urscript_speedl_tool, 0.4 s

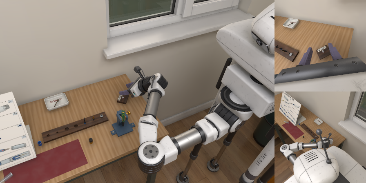R -20 842 858, -68 62 40, 50 -1 86, 55. Base. Camera 931, 4 71 71, 100 -5 0

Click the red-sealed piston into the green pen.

speedl(in_tool([0.005, 0.005, 0.021, 0.00, 0.00, 0.00]), a=5)
rq_move(128)
set_base([0.000, 0.000, 0.000])
